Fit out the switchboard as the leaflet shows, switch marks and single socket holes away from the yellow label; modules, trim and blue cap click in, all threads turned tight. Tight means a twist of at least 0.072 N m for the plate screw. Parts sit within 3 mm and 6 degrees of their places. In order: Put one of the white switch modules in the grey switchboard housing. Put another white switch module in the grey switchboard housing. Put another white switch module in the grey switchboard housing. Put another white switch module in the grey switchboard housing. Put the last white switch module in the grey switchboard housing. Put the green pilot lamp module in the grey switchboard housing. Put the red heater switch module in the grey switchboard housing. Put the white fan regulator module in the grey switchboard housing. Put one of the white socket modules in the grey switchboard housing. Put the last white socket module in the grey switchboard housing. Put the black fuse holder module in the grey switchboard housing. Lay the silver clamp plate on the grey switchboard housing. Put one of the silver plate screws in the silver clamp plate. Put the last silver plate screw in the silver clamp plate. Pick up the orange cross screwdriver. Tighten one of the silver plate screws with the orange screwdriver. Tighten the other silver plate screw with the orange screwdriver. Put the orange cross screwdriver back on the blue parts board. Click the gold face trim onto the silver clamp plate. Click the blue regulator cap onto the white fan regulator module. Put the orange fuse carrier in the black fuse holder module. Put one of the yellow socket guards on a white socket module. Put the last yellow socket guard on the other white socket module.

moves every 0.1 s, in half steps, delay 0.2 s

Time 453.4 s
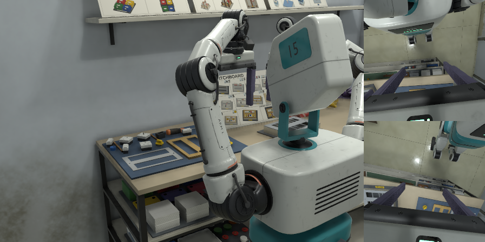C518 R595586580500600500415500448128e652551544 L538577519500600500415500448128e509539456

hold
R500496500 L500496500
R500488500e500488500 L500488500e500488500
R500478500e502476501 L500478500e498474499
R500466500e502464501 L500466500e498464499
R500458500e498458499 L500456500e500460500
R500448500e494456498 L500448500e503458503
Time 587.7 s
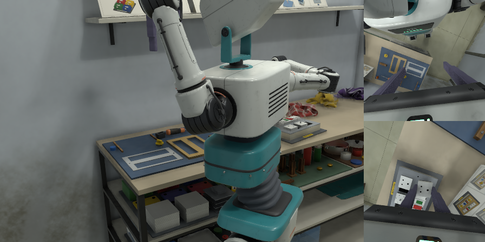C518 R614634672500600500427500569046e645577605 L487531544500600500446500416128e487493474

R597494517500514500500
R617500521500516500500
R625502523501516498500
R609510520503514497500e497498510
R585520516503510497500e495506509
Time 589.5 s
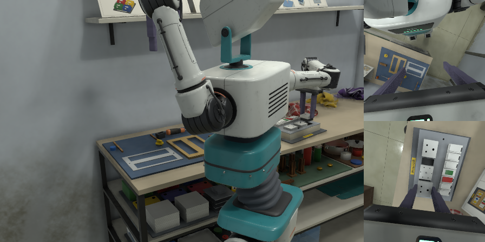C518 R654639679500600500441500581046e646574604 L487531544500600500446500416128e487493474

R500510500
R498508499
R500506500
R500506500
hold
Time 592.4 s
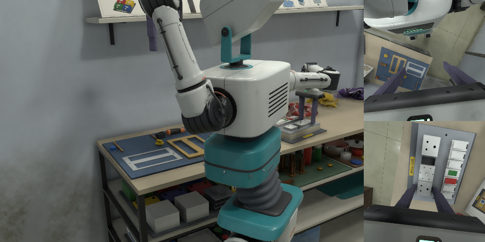C518 R654642679500600500442500581059e646574604 L487531544500600500446500416128e487493474

R417486493500518500500e502510494
R392498492500524500500
R380502491499528502500
R372502491499528502500e487506523
R370500490499528502500e484506529
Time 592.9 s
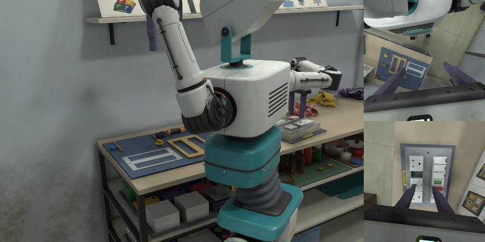C518 R634637677501600501456500590059e646575603 L487531544500600500446500416128e487493474

R370500490499530502500e480498536
R370502490499530502500e473494544
R370502490499530502500e464494552
R372500491499530502500e456490558
R372500491499528502500e450486561
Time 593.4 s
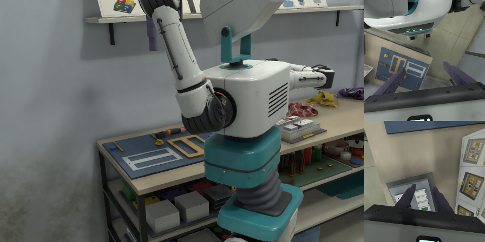C518 R598637675501600501482500598059e639574614 L487531544500600500446500416128e487493474

R372500491499528502500
R372498491499530502500
R372500491499530502500
R372500491501530502500
R372502491499530502500
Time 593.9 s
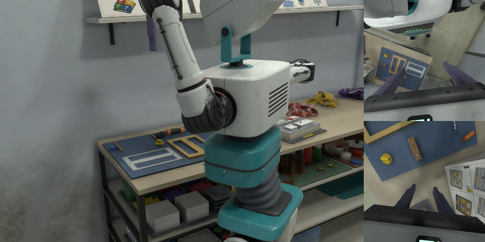C518 R563637672501600500509500600059e622568631 L487531544500600500446500416128e487493474

R372500491499530502500
R372500491501530502500
R372500491502528501500
R372500491500528500500e381478523
R372498491501528502500
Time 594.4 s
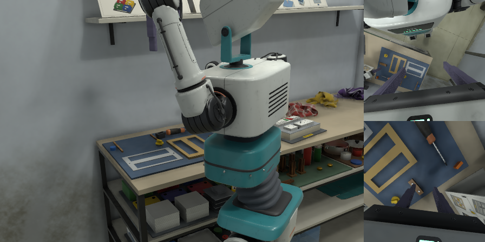C518 R531637670501600500535500594059e600563642 L487531544500600500446500416128e487493474

R371498493501530502500
R374500491501530502500
R372500491501528502500
R377502492502526501500
R388506493502526501500
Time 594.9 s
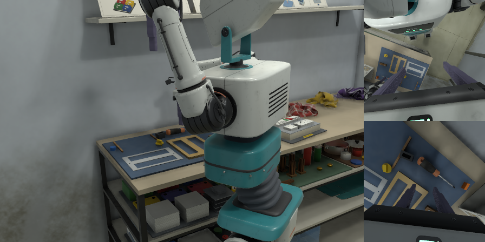C518 R493637667500600499561500579059e559560643 L487531544500600500446500416128e487493474

R412512496502520501500
R442520498501512502500
R471520500501506502500
R489510503
hold
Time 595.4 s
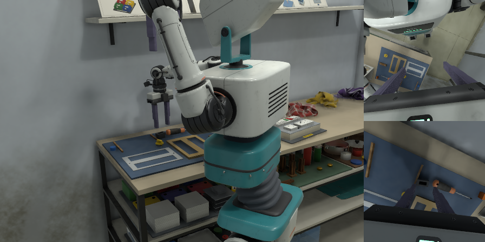C518 R469641665501600499575500567059e536565633 L487531543500600500446500416128e487493474

R501498502502500501500
hold
hold
hold
R500500500500500500493
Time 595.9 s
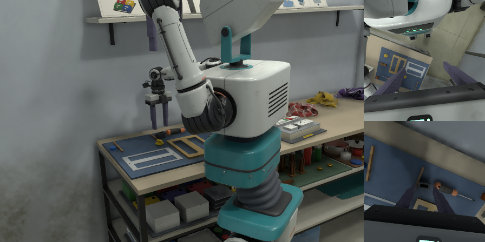C518 R468641666500600500575500566059e536565634 L487531544500600500446500416128e487493474

hold
hold
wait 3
R500506500
R500526500
R500544500
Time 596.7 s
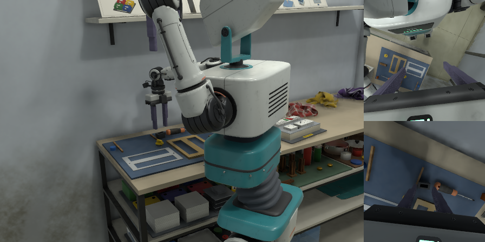C518 R468641666500600500575500566052e536565634 L487531544500600500446500416128e487493474

R498544499
R500532500
R500516500
hold
hold
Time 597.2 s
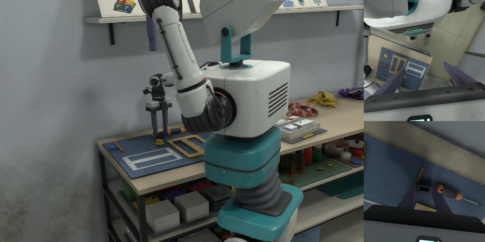C518 R468651666500600500575500566052e534570633 L487531544500600500446500416128e487493474

hold
R500500500500500500460
R500500500500500500460
R500500500500500500460
R500500500500500500460
R500500500500500500490
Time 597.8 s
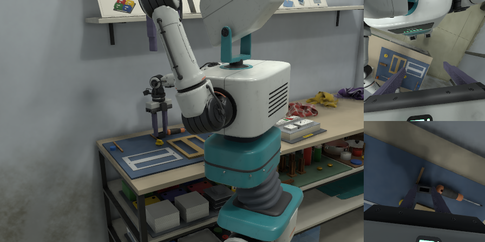C518 R468651665500600500575500566046e534570633 L487531544500600500446500416128e487493474

R500500500500500500490
R500490500500500500490
R500474500
R504448501
R510424501500498500500
R534424499498490499500
R565448500498484499500
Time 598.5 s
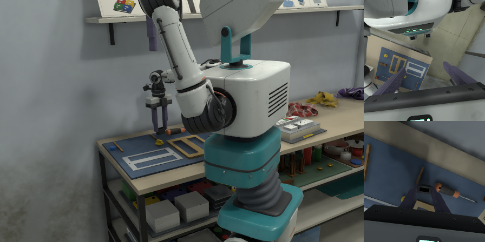C518 R469640666500600501575500567046e537564635 L487531544500600500446500416128e487493474

R593472501498478499500e606470543
R618490500498470499500
R633500500499466498500
R637502499499466498500
R637502499499466498500
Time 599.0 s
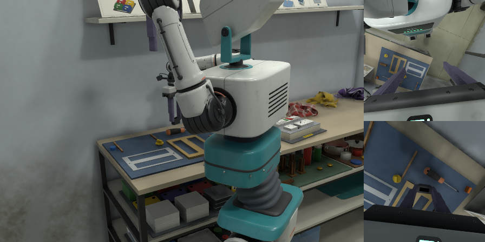C518 R495632666499600501557500582046e568558645 L487531544500600500446500416128e487493474

R637502499499466498500
R637502501499466498500
R637502501498466499500
R637502501499466498500
R637500499499466498500
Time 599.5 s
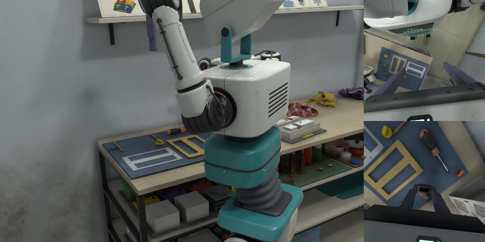C518 R532632666499600501528499596046e604563641 L487531544500600500446500416128e487493474

R637500501499466498500
R637502501499466498500e592538432
R637502501499466498500e583540428
R635502499499466498500e571536426
R637502499499466498500e563526424
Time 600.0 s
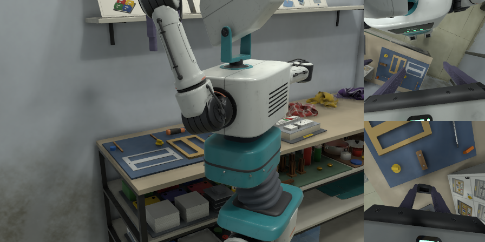C518 R565632665499600500500500600046e627570628 L487531544500600500446500416128e487493474

R637500501501466498500e555520424
R637500501501466498500e547498428
R635500501499466498500
R635500501501466498500
R633500500501466498500e523502448
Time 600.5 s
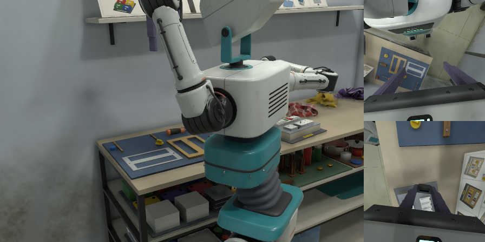C518 R606632665499600500465500594046e646576603 L487531544500600500446500416128e487493474

R620502501501470498500
R599508501501476498500
R568516501501484496500
R535524502501490498500
R514522502
